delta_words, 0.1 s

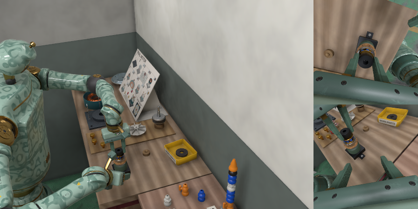R -192 869 957, 24 60 77, 95 0 -30, 74. L -202 860 1092, 2 100 1, -93 2 -36, 34. Camera 973, -2 50 86, 100 4 0

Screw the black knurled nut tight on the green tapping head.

R right 0 L down 1 cw 13 close 10
